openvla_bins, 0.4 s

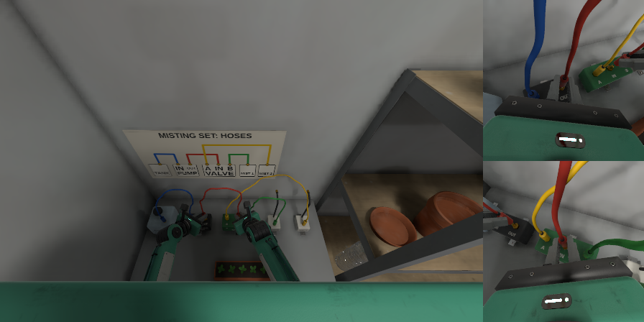R -13 259 855, -37 -2 93, 86 -38 33, 15. L -183 258 858, 40 -9 91, 86 38 -34, 15. Base. Head 0 49. Camera 1705, 0 -65 -76

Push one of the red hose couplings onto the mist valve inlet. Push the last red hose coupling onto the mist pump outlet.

128 134 136 128 128 128 0 128 133 132 128 128 128 1 128 128 128 128 128
